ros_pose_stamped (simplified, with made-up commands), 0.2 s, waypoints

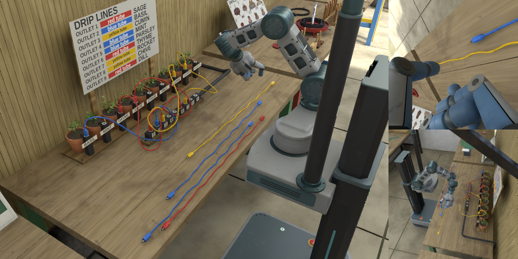R 393 -351 145, -18 -62 -76, 93 15 -34, 24, tips 0 -42 158, -17 0 123, 0 2 148, 23 0 94. Base. Camera -217 1057 916, 45 -68 -58, -84 -54 -1
pose: {position: {x: 0.3926, y: -0.3506, z: 0.1451}, orientation: {x: 0.567, y: 0.749, z: -0.321, w: 0.123}}
gripper: {position: 0.0241}
thumb: {thumb_x: 0.0000, thumb_y: -0.0415, thumb_z: 0.1580}
index: {index_x: -0.0173, index_y: 0.0000, index_z: 0.1225}
middle: {middle_x: 0.0000, middle_y: 0.0016, middle_z: 0.1481}
ring: {ring_x: 0.0227, ring_y: 0.0000, ring_z: 0.0939}
base: {forward: 0.0000, left: 0.0000, turn_left: 0.000}

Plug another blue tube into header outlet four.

pose: {position: {x: 0.3717, y: -0.3439, z: 0.0971}, orientation: {x: 0.602, y: 0.717, z: -0.342, w: 0.081}}
gripper: {position: 0.0243}
thumb: {thumb_x: 0.0000, thumb_y: -0.0423, thumb_z: 0.1581}
index: {index_x: -0.0235, index_y: 0.0000, index_z: 0.1127}
middle: {middle_x: 0.0000, middle_y: 0.0023, middle_z: 0.1484}
ring: {ring_x: 0.0236, ring_y: 0.0000, ring_z: 0.0984}
